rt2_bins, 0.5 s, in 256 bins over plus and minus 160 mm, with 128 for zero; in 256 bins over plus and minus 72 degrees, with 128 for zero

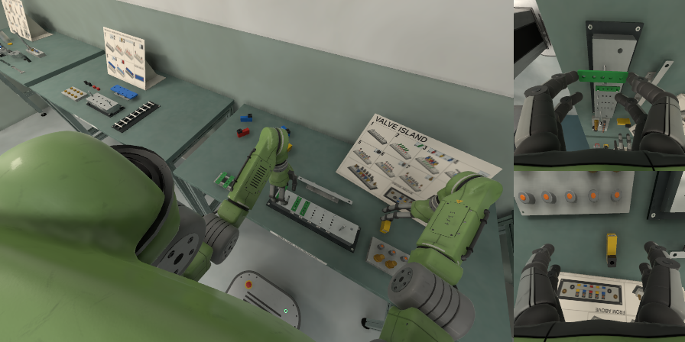R 567 -303 101, 0 0 -100, 0 100 0, 126, tips 18 -74 147, 18 74 147, -18 74 147, -18 -74 147. L 445 121 120, -2 -30 -95, 100 0 -2, 67, tips 18 46 147, 18 -38 147, -18 -35 147, -18 34 147. Base. Camera 95 37 765, 49 30 -82, 52 -86 0

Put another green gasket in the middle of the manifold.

0 128 128 128 128 128 128 0 128 128 128 128 128 128 128 128 128 128 128 128 140 41 109 128 128 128 148 128 128 128 128 128 128 128 128 128 128 128 128 128 128 128
